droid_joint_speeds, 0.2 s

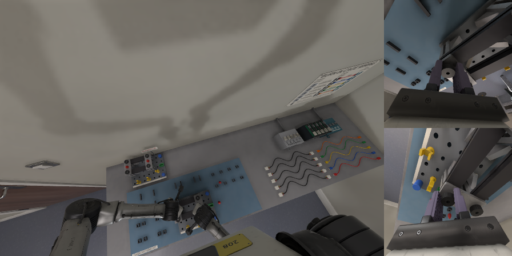R joints -37 -2 -32 106 -20 -75 83, 92 -35 141, -1 0 -100, 78 62 0, 25. L joints 40 27 -120 108 24 -68 -122, 164 103 141, 0 0 -100, -78 -62 0, 25. Torso joints 743. Base. Camera 218 -19 1011, 41 -13 -90, -30 -95 0

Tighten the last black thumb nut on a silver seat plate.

[-0.17, -0.32, 0.29, -0.01, -0.22, 0.14, 0.66, 1.00, 0.24, -0.15, -0.33, 0.00, 0.05, 0.09, -0.73, 1.00, -0.001, 0.000, 0.000, 0.00]
